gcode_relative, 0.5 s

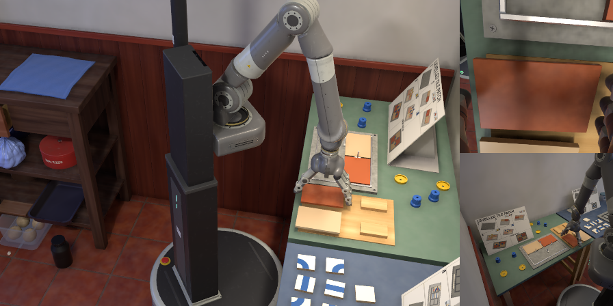R 297 -277 42, 0 0 -100, 83 -56 0, 152, tips 0 -93 176, 30 91 178, 0 91 178, -30 91 178. Base. Camera -595 -1475 1390, 31 71 -63, 92 -40 1

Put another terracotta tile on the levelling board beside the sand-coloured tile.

G91 G1 X-0.1 Y-0.5 Z-4.4 A0.0 B0.0 C0.0 S142.9
M100 (thumb) 0.0 10.6 0.1
M100 (index) 0.0 -10.4 -0.1
M100 (middle) 0.0 -10.4 -0.1
M100 (ring) 0.0 -10.9 -0.1
